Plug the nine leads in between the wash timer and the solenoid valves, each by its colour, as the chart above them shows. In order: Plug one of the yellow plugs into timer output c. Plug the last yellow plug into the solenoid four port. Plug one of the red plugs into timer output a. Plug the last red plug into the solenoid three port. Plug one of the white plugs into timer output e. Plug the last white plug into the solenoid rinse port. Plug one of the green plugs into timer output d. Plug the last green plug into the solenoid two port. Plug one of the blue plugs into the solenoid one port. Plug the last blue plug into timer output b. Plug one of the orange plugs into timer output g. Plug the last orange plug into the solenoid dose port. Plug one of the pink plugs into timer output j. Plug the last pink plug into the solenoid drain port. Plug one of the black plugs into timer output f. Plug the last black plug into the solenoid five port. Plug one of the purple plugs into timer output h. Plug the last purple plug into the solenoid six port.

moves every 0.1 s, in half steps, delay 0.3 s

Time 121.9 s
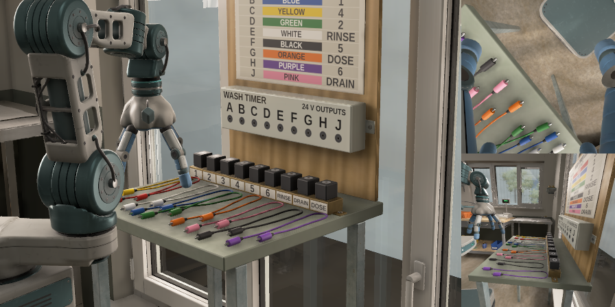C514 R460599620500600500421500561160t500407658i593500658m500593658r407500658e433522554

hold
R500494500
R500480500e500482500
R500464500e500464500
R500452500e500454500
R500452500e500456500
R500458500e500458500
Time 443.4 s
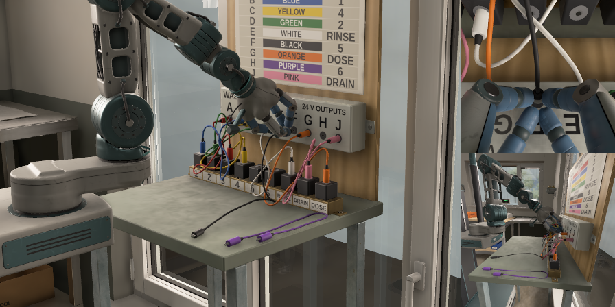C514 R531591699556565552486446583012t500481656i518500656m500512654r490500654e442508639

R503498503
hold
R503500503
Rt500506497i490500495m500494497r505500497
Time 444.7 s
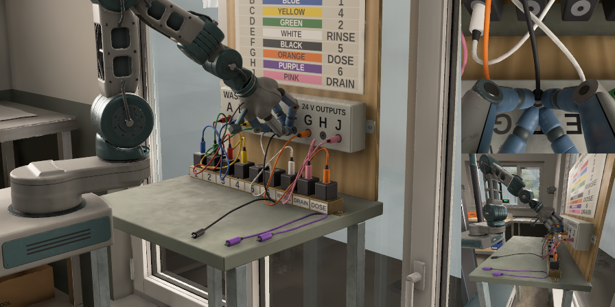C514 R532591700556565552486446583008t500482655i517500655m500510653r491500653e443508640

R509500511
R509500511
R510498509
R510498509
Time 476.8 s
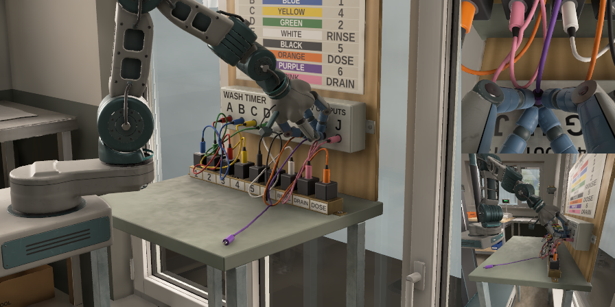C514 R548591684554568550487448584008t500482656i517500656m500509654r491500654e457508634

R501502499t500495500i504500499m500512502r488500502
R500502497t500492501i509500501m500516503r483500503
R492504490t500492502i509500502m500514504r486500504
R484506485t500493502i507500502
R484510485i502500501r496500501
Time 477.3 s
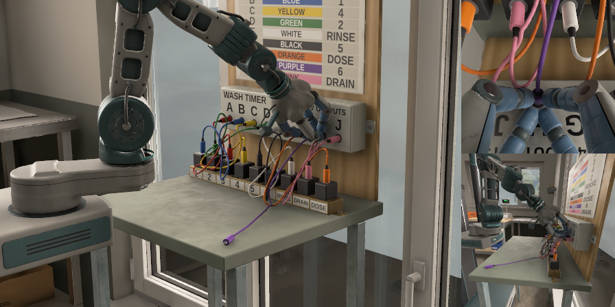C514 R548591684554568550487448584013t500480656i519500656m500512654r488500654e456508633

R488514489t500497501
Rr499500500
hold
R500500500
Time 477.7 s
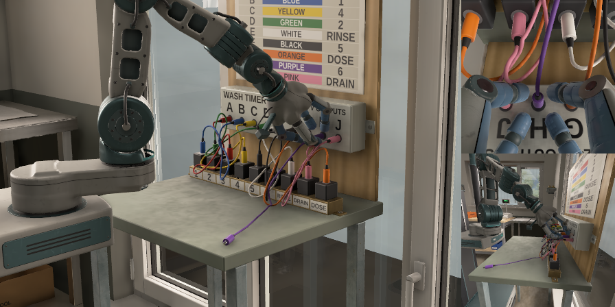C514 R546592681554568550487448584034t500472658i527500658m500526658r474500658e455508632

Rt500499500
Rt500501500
Rt500513500i488500500m500489500r512500500
R500502500
Rt500504498i493500498m500493498r506500498
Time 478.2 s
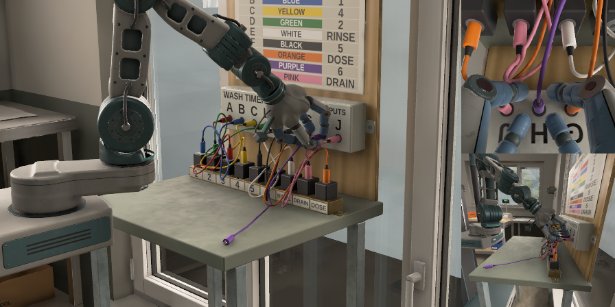C514 R545594681554568550487448584035t500471658i527500658m500526658r473500658e455508632

Rt500514493i479500489m500478489r521500489
R500500500501500499500t500507497i491500496m500491496r509500496
Rt500515494i480500489m500481489r520500490
Rt500523486i467500476m500468477r531500477
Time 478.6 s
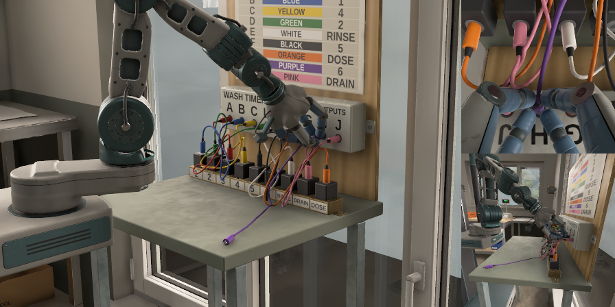C514 R545594681554568550487448584014t500483657i516500657m500516657r484500656e455508632

Rt500525483i464500472m500466473r534500473
Rt500522486i468500477m500470478r530500478
Rt500519488i471500480m500474482r525500482
R503504503t500518489i473500481m500479485r521500485
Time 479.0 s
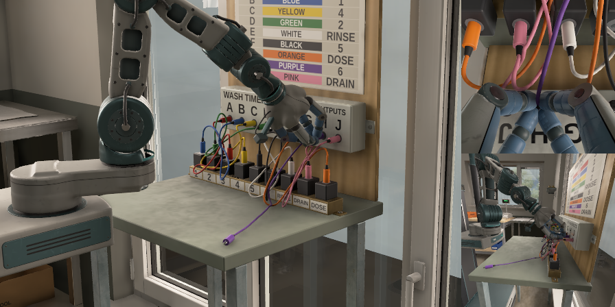C514 R545594681554567551486447584004t500487656i513500656m500510655r490500654e455508632

R507504507t500517490i475500483m500480486r519500487
R515504513t500516491i476500484m500481487r518500488
R521504519i476500485m500482488r517500489
R524504524t500515491i477500485
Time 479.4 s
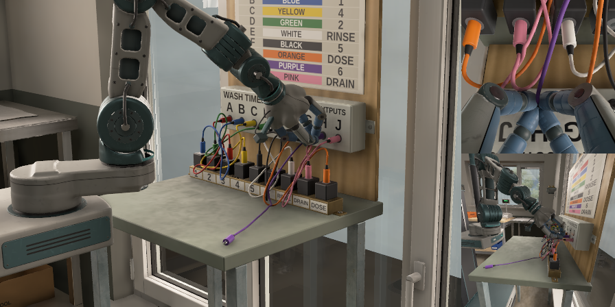C514 R545593681555567551486447584003t500487656i513500656m500509654r492500653e455508632

R525504523
R527504524
Rt500516491i474500484m500480487r519500488
R516504515t500518489i471500481m500476484r522500485
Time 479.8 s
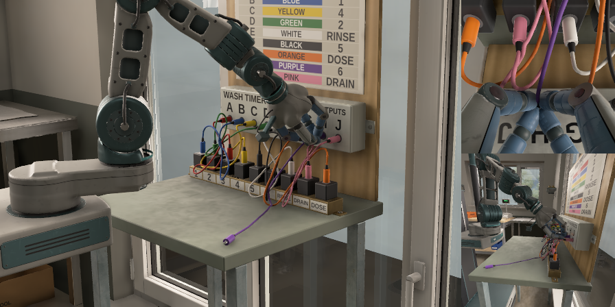C514 R547593682554568550487448584004t500487656i514500656m500509654r492500653e457509633

R507504507t500519488i469500479m500475482r523500483
R501504501
hold
Rr524500483
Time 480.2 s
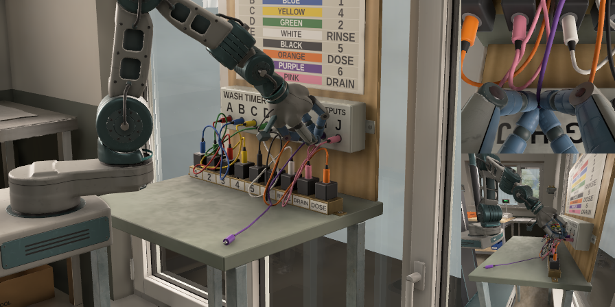C514 R547594682554568550487448584003t500487655i514500656m500509654r492500653e457509633

hold
hold
R501502501
hold
hold
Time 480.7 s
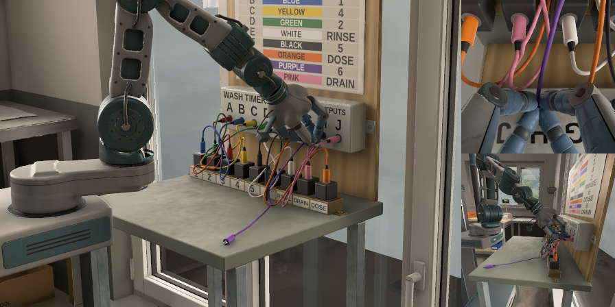C514 R547594682554567551487447584003t500487655i514500656m500509654r492500653e456508633

hold
R500500500
hold
hold
hold
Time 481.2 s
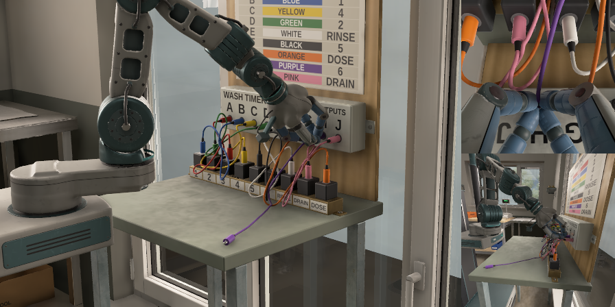C514 R546594682554567551487447584003t500487655i514500656m500509654r492500653e456508632

Rt500519489m500475483r523500484
R501502501t500511493i479500487m500485490r514500490
R504502501t500499499i497500497m500501499r497500500
Rt500491502i508500501m500512503r486500504
Rt500490503i509500502m500513504
Rt500490502i509500502r490500503
Rt500494501i504500501
Rt500496501i501500500r498500501
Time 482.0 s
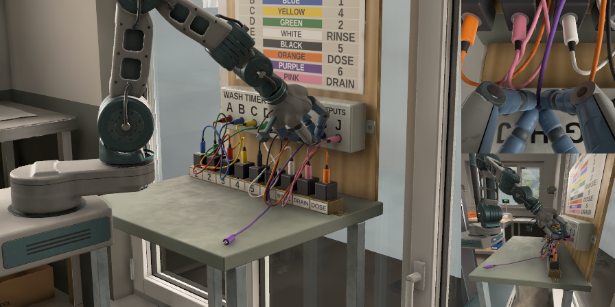C514 R547594682554567551487447584010t500484655i517500656m500513654r487500654e456508632

R499500499i499500500
R497498497t500499500
R493494493
R487484488t500501500
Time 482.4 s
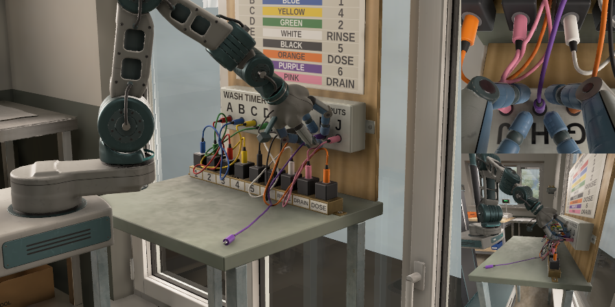C514 R547594682554567551487448584029t500474658i524500658m500523658r477500657e457508632

R479476478502504504500
R470470465501512514500t500502500
R466470454501522525500
R466478442503538538500
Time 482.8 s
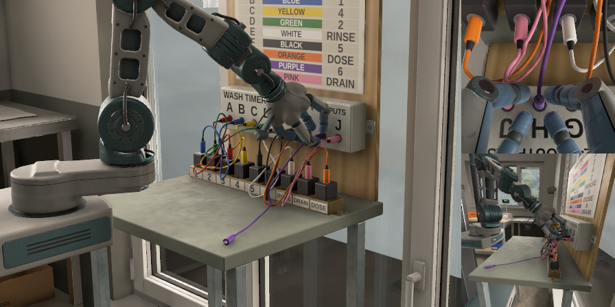C514 R545591680554567550487447584029t500475658i523500658m500523658r477500658e454508632

R467488432504554549500t500501500
R465498431503564554500
R466506430500570554500
R464512430496574550500
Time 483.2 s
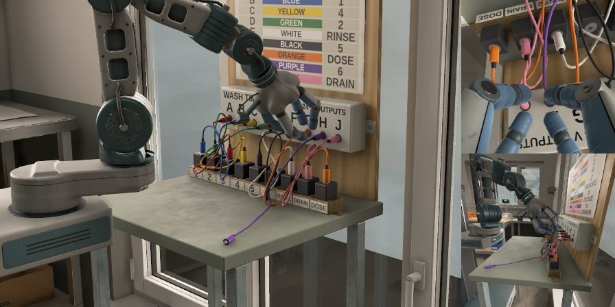C514 R538587669549577541516446583028t500476658i523500658m500523658r477500658e443508630

R461516427492576544500
R458522427489580539500
R455528425485582535500
R452534425480582531500
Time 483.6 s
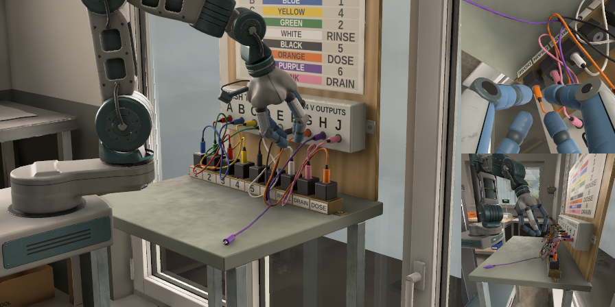C514 R530589654533592520571462560027t500477658i523500658m500523658r477500658e440508632

R449540425476582524500
R448544426471584520500
R448546429468584514500
R450550433465582509500
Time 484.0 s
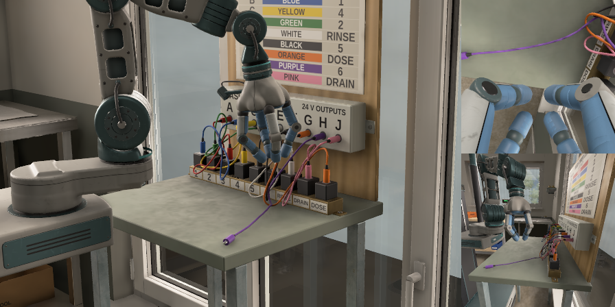C514 R520595637515599496598486512027t500477658i523500658m500523658r477500658e441508636

R451552437459580504500
R453554444455578500500
R458554451453576495500
R464550459453568490500
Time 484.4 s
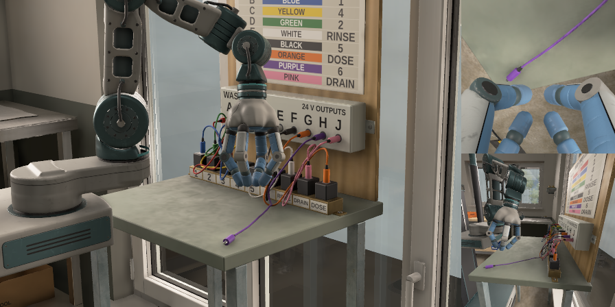C514 R509605622496596471589491456027t500477658i523500658m500523658r477500658e448508641

R472544472457556488500
R481532483467540489500
R490522491477526493500
R494510495
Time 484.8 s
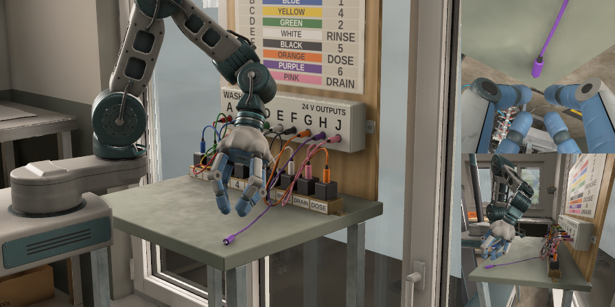C514 R500615612478583449556468424027t500477658i523500658m500523658r477500658e464512648

hold
hold
R500500500500500500500
hold
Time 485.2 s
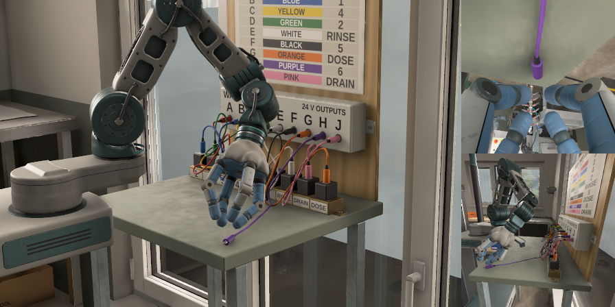C514 R498618610473576442542455421027t500477658i523500658m500523658r477500658e473517653

R502506504496498502500
R502516507490498502500
R504526514485496505500
R505534518479496508500
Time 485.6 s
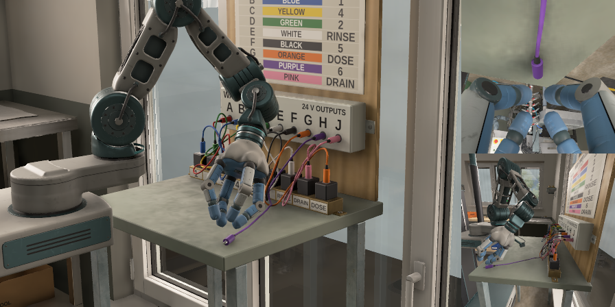C514 R497619610473576441542455421027t500477658i523500658m500523658r477500658e472517653

R505534515482496508500
R505530510488498505500
R500520503
R501514501
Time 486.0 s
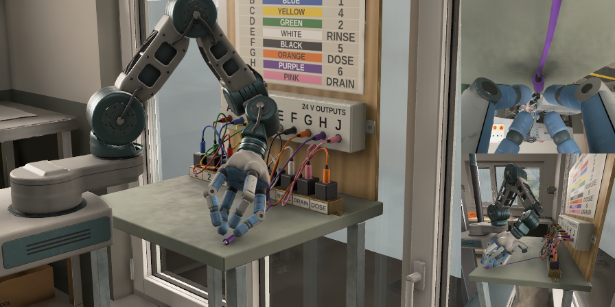C514 R498624612471567432546448428027t500477658i523500658m500523658r477500658e480523659

R501512501
Rt500497501i503500501
Rt500496502
Rt500495502i504500502
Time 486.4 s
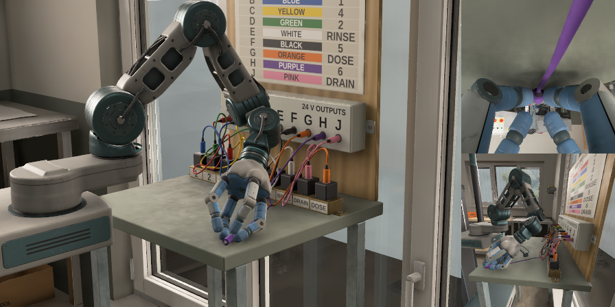C514 R498627613470564429547445431024t500480656i520500656m500523658r477500658e484528663

Rt500494502i505500502
Rt500496502i504500502m500495500r505500500
Rt500497501i503500501
Rm500495500r506500500
Rt500501500i498500500m500496498r504500498
Rt500506498i490500496m500489494r511500494
Rt500511495i482500491m500482489r518500489
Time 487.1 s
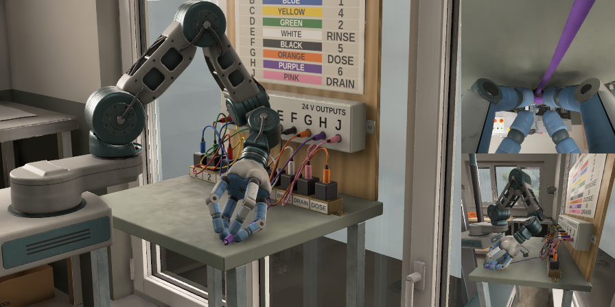C514 R498627613470564429547445431021t500480656i520500656m500520658r480500658e484528663

Rt500511494i481500490m500483490r517500490
Rr512500492
Rm500489493r511500493
Rt500510495
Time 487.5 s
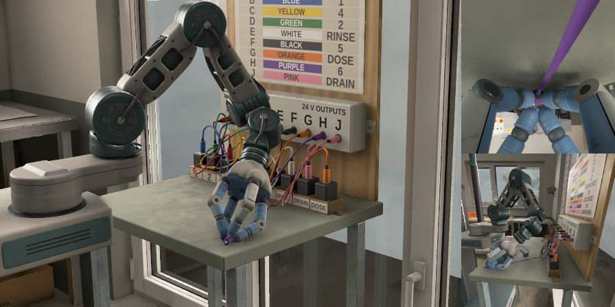C514 R499627613470564429547445431010t500482656i518500656m500511653r490500653e484528663

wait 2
R500504500
R500500500
R500490500
R500476500504500498500
R500462506512500492500t500506497i488500494m500495497r505500497
R501454511522502487500t500502499i494500497m500500501r499500500
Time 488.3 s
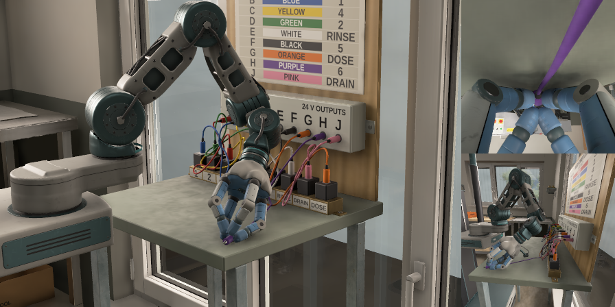C514 R499627613471565430547446430009t500482655i518500655m500510653r491500653e484528663

R501448520529502483500t500503499i493500497m500499500r501500500
R503446530537502480500t500506498i490500496m500496498r504500498
R505446537543502476500t500508497i488500494m500493496r507500496
R506448541544504475500t500509496i485500493m500491495r509500495
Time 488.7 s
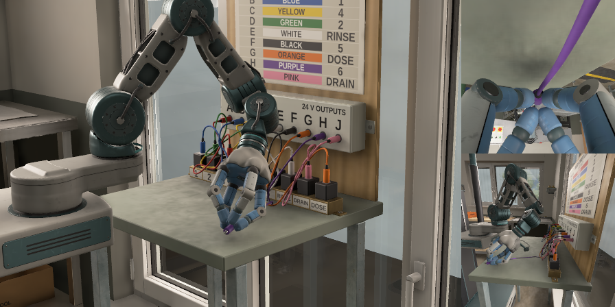C514 R499619615475574437543451424011t500481656i519500656m500511654r489500653e471517657

R508452545547504475500t500510495i483500491m500490494r510500494
R510454549550504475500t500511495i482500490m500488493r512500493
R510458558551504473500t500511494i482500490
R512466567554504473500
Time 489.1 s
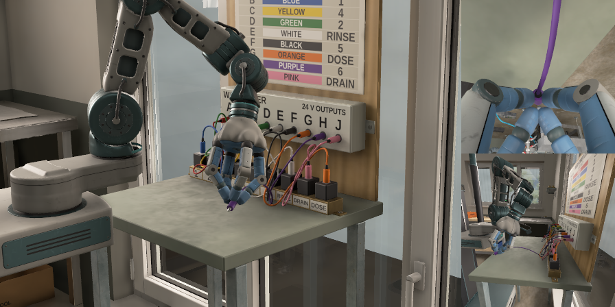C514 R501609624489592463535469412009t500482656i518500656m500510653r490500653e448508649

R514474577557504473500
R517480583559504473500
R519484584558504474500
R519488584553504477500
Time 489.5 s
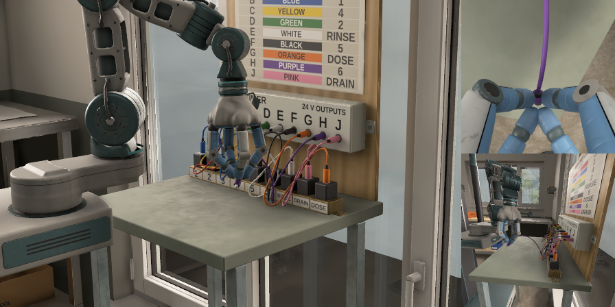C514 R503602636505600494530493405008t500482655i518500656m500510653r491500653e434508646

R517494580544504481500e516496512
R517498574539502484500e524494516
R514502569530502487500e526494510
R514502559525502490500e524494503
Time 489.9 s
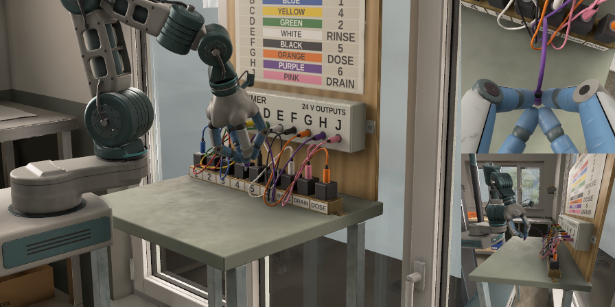C514 R507598654523592531529524407008t500482655i518500656m500510653r491500653e429509647

R511502548519502493500e521496500
R507502534512500495500e516498501
R504502517507500495500t500506498i488500494m500495497r505500497
Rt500502499i494500497m500501500r499500500
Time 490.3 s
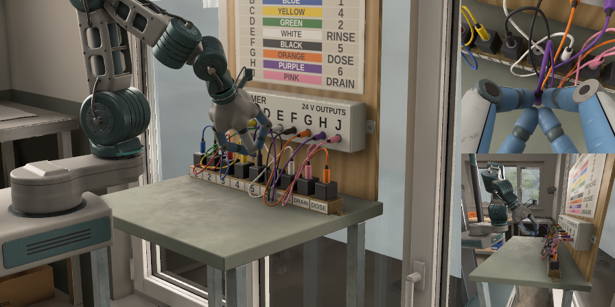C514 R510597670532580551530542415008t500482655i518500656m500510653r491500653e435508650

Rt500502499
R500500500m500499500
Rm500498499
R501502501
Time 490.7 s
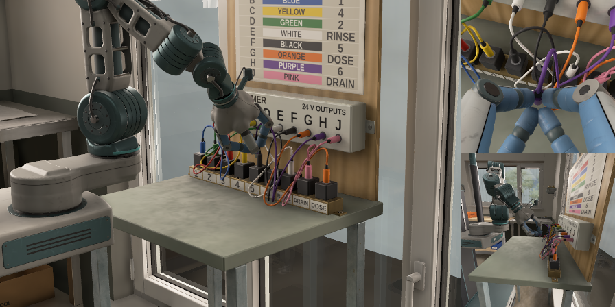C514 R511598673534577554531545416011t500481656i518500656m500511653r490500653e436508650

R504506504
R508512510
R514524518
R518532522e534504498
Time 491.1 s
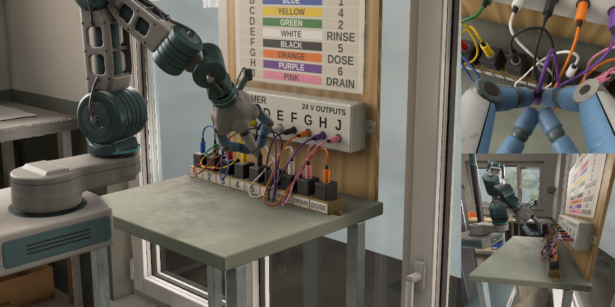C514 R511598673534577554531545416012t500481656i519500656m500512654r489500653e436508650

R521534522t500505498i492500497m500497499r503500499e536508502
R520530523t500506497i490500495m500495497r505500497e531510504
R518524522t500508496i488500494m500493496r507500496e526510504
R518518522t500509496i486500492m500491495r509500495e523508504
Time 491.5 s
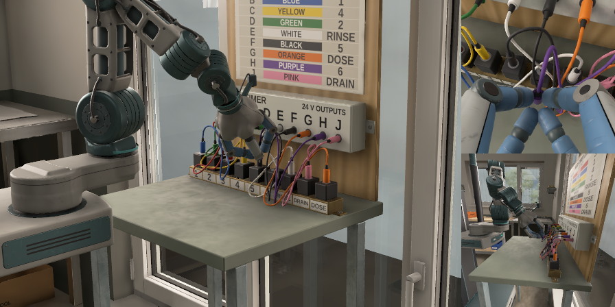C514 R515603677534577554531545416012t500481656i519500656m500512654r489500653e443508649

R517510523t500507497i488500494m500494497r506500497e517506505
R518504522t500503499i494500497m500499500r500500501e513506506
R515502519
R514498518m500499500r501500500
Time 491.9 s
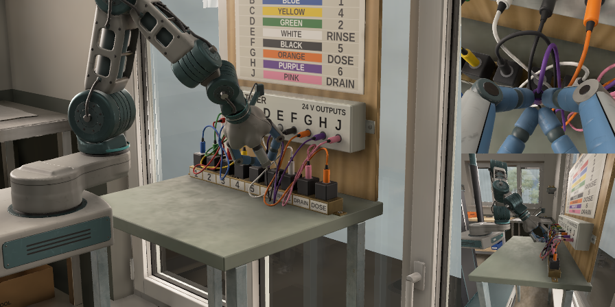C514 R518608681534577554531545416010t500482655i518500656m500510653r490500653e447510650

R512498516t500504498i493500497m500498499r502500499
R511500512
R506500508
hold
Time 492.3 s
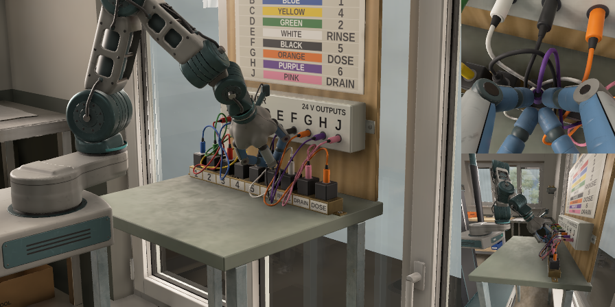C514 R521608686534577554531545416012t500481656i519500656m500512654r489500654e449511651

hold
hold
hold
Rt500505498i491500496m500496498r504500498
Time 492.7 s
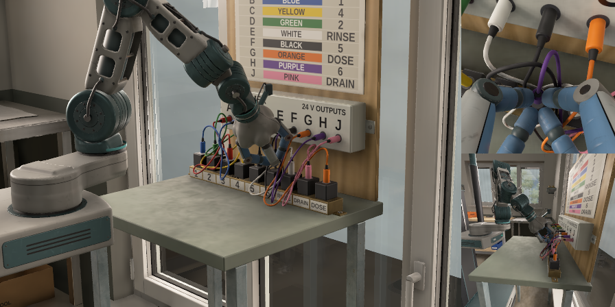C514 R523608687534577554531545416011t500481656i519500656m500512654r489500654e450511651

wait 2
R500502500
hold
R500504500
R500504500
R500504500
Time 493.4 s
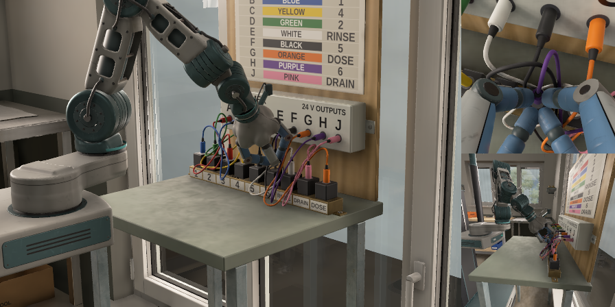C514 R523608687534577554531545416011t500481656i518500656m500511654r489500654e450511651

R500504500
R500504500
R500504500
R500504500t500507497i489500495m500494497r506500497
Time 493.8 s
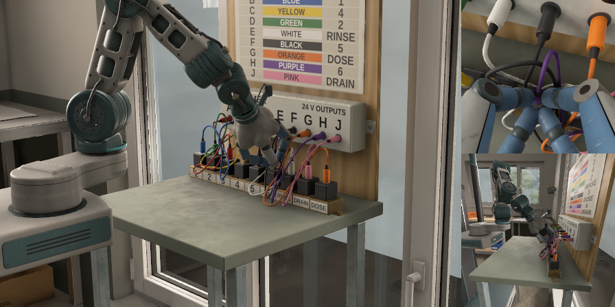C514 R523609687534577554531545416011t500481656i518500656m500511654r489500654e450511651

Rt500509496i486500493m500491495r508500495
R501504501t500510496i484500492m500489494r511500494
Rt500512494i481500490m500487492r513500492
Rt500513494i479500489m500485491r515500491
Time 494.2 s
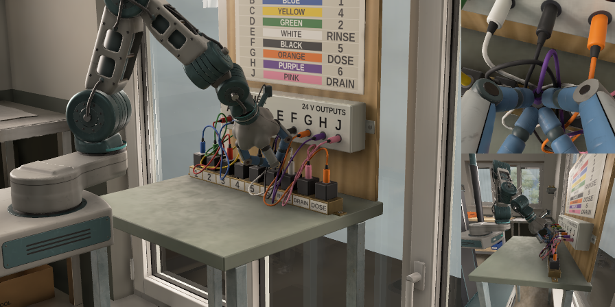C514 R523609687535577554531545416010t500481656i518500656m500511654r490500654e451511651

Rt500514493i478500488m500484490r516500490
R500504500
R500506500
R500510500
R500514500
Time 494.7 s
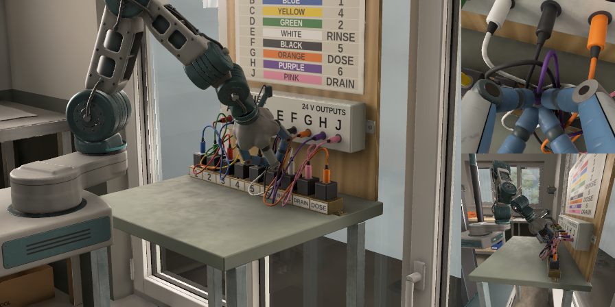C514 R523609687535576554532545416008t500482655i517500655m500510653r491500653e451511651

R500516500
R500516500
R500518500
hold
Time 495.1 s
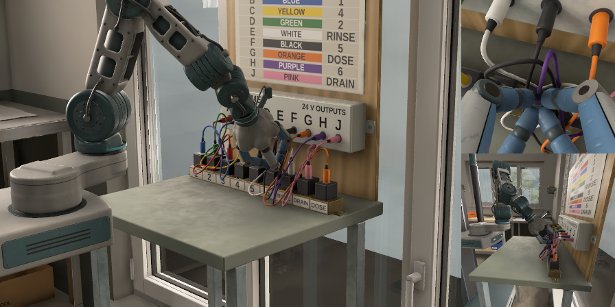C514 R523610687535576555532545417008t500482655i517500655m500510653r491500653e451512651

hold
hold
R501500501500500500500
hold
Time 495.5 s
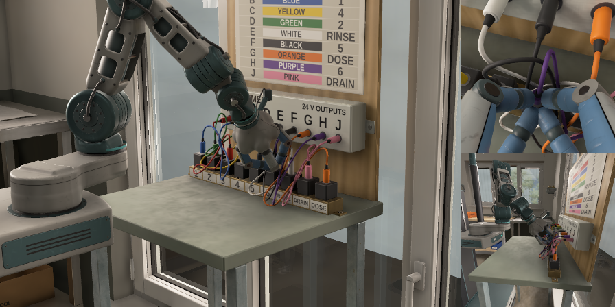C514 R523611687535576555532545417008t500482655i517500655m500510653r491500653e452512650

R501502501
hold
R500500500
hold
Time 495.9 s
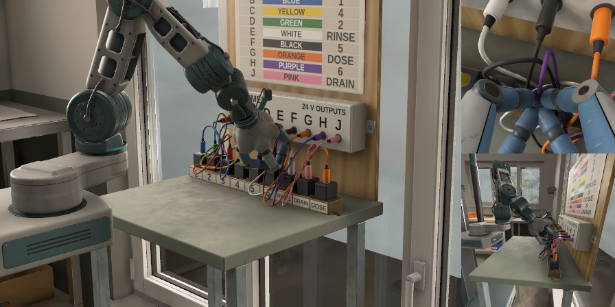C514 R523611687535576555532546417008t500482655i517500656m500510653r491500653e452512650

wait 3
R500504500t500510495i483500490m500489493r510500493
R500508500499500501500t500500499i496500497m500503500r496500500
R499510501t500491501i509500501m500516503r483500504
Rt500489502i512500502m500519504r481500505
R500506503t500489502i513500502
Rt500492502i511500502m500517505r486500503
Ri508500502m500519506
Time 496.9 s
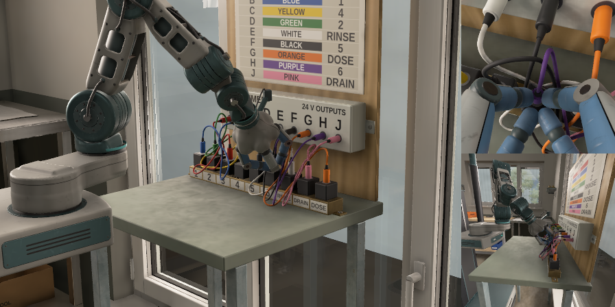C514 R523612687535576555532545417016t500479655i519500655m500514654r486500654e452512650

Rt500497501i506500501m500521507r498500500
R500504497i505500501m500523507r501500500
R500502494t500499500m500525508
R497494489t500501500
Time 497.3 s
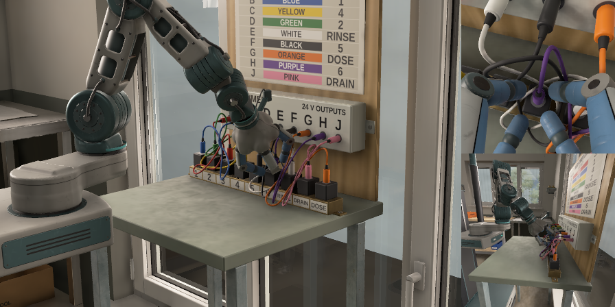C514 R522612688535576555532545417030t500468658i530500657m500518652r469500658e452512651

R492484482t500505498i495500498m500506503r506500498
R483464474497500503500t500510496i486500495m500485495r512500495
R473446465496500504500t500513495i480500492m500474490r518500492
R460434458492502509500t500498502i502500502m500501501r495500502
